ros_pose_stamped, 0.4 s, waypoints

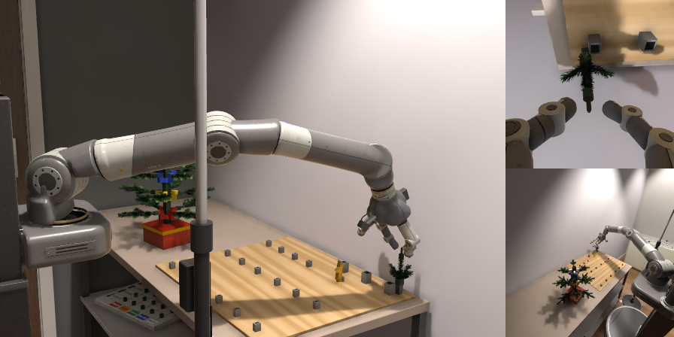R 878 -295 909, 45 7 -89, 0 100 8, 30, tips 0 -28 176, 30 125 157, 0 25 178, -30 124 157. Base. Camera -204 -1408 1436, 48 85 -21, 87 -49 1
pose: {position: {x: 0.8782, y: -0.2953, z: 0.9088}, orientation: {x: 0.011, y: 0.972, z: 0.039, w: 0.231}}
gripper: {position: 0.0302}
thumb: {thumb_x: 0.0000, thumb_y: -0.0280, thumb_z: 0.1756}
index: {index_x: 0.0303, index_y: 0.1246, index_z: 0.1569}
middle: {middle_x: 0.0000, middle_y: 0.0255, middle_z: 0.1779}
ring: {ring_x: -0.0303, ring_y: 0.1242, ring_z: 0.1568}
base: {forward: 0.0000, left: 0.0000, turn_left: 0.000}

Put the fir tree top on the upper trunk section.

pose: {position: {x: 0.8794, y: -0.2950, z: 0.8880}, orientation: {x: 0.007, y: 0.972, z: 0.040, w: 0.231}}
gripper: {position: 0.0163}
thumb: {thumb_x: 0.0000, thumb_y: -0.0213, thumb_z: 0.1756}
index: {index_x: 0.0303, index_y: 0.1249, index_z: 0.1567}
middle: {middle_x: 0.0000, middle_y: 0.0172, middle_z: 0.1779}
ring: {ring_x: -0.0303, ring_y: 0.1237, ring_z: 0.1575}
base: {forward: -0.0001, left: 0.0000, turn_left: 0.000}
